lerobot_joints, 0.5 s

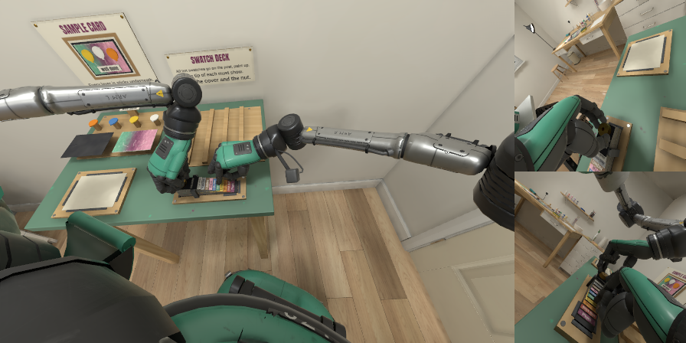R joints 90 2 -108 75 -17 43 84, 334 241 834, -27 43 -86, -47 72 51, 0, tips 21 44 80, 17 50 125, 6 44 74, -10 40 66, -22 39 60. L joints 101 79 -104 126 -78 111 33, 288 325 861, 1 0 -100, 96 -30 1, 17, tips 16 -31 124, 24 -64 125, 6 -62 125, -10 -41 57, -21 -40 52. Torso joints 208. Base. Head 23 47. Camera 144 29 1245, 50 27 -82, 38 -92 -7
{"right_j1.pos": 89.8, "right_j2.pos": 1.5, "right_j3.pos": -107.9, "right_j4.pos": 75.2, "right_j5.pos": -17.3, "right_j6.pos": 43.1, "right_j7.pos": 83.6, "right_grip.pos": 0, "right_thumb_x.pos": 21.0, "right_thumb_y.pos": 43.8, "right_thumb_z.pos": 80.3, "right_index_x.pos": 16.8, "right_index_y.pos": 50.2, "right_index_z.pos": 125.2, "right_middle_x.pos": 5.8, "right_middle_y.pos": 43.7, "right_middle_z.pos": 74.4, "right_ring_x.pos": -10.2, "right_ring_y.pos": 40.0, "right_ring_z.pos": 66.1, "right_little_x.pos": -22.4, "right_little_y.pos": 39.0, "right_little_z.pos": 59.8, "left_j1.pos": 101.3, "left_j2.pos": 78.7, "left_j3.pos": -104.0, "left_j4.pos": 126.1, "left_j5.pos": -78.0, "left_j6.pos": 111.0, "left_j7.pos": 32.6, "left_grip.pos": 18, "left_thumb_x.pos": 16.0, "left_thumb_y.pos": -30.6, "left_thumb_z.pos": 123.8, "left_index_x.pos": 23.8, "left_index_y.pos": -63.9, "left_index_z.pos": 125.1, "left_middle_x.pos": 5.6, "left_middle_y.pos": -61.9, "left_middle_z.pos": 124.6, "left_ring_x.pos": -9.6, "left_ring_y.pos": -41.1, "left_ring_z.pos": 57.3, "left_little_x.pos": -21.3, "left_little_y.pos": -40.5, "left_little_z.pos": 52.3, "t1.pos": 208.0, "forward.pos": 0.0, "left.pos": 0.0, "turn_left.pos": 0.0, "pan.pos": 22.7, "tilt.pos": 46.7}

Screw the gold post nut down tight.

{"right_j1.pos": 89.5, "right_j2.pos": 1.1, "right_j3.pos": -108.1, "right_j4.pos": 74.8, "right_j5.pos": -17.4, "right_j6.pos": 43.0, "right_j7.pos": 83.6, "right_grip.pos": 0, "right_thumb_x.pos": 20.9, "right_thumb_y.pos": 43.7, "right_thumb_z.pos": 80.6, "right_index_x.pos": 14.9, "right_index_y.pos": 57.9, "right_index_z.pos": 126.5, "right_middle_x.pos": 5.8, "right_middle_y.pos": 43.7, "right_middle_z.pos": 74.3, "right_ring_x.pos": -10.4, "right_ring_y.pos": 40.1, "right_ring_z.pos": 65.8, "right_little_x.pos": -22.7, "right_little_y.pos": 38.3, "right_little_z.pos": 59.2, "left_j1.pos": 99.0, "left_j2.pos": 78.9, "left_j3.pos": -101.6, "left_j4.pos": 125.4, "left_j5.pos": -77.3, "left_j6.pos": 111.3, "left_j7.pos": 34.2, "left_grip.pos": 23, "left_thumb_x.pos": 17.3, "left_thumb_y.pos": -27.3, "left_thumb_z.pos": 124.2, "left_index_x.pos": 23.8, "left_index_y.pos": -67.5, "left_index_z.pos": 125.3, "left_middle_x.pos": 5.4, "left_middle_y.pos": -63.8, "left_middle_z.pos": 124.6, "left_ring_x.pos": -9.6, "left_ring_y.pos": -41.1, "left_ring_z.pos": 58.1, "left_little_x.pos": -21.3, "left_little_y.pos": -40.4, "left_little_z.pos": 53.1, "t1.pos": 207.8, "forward.pos": -0.1, "left.pos": 0.0, "turn_left.pos": 0.0, "pan.pos": 22.7, "tilt.pos": 46.7}
